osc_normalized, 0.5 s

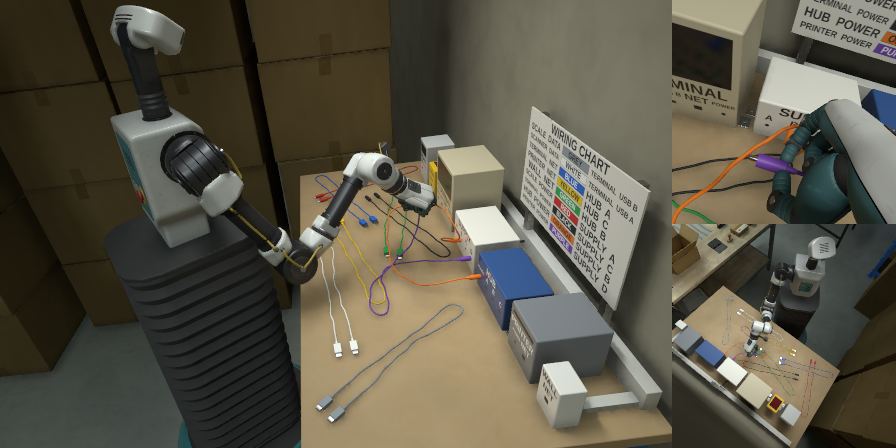R 541 -296 981, 23 28 -93, 76 -65 0, 2, tips 17 34 106, 19 56 108, 7 45 63, -10 43 56, -22 42 51. Base. Camera -216 -1116 1658, 43 73 -53, 82 -56 -10

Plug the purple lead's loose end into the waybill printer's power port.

[-0.213, -0.444, -0.098, 0.035, 0.042, -0.403, 1.00, 0.000, 0.000, 0.000, 0.000, 0.000, 0.000, 0.000, 0.000, 0.000, 0.000, 0.000, 0.000, 0.000, 0.000, 0.000, 0.000, 0.000, 0.000]
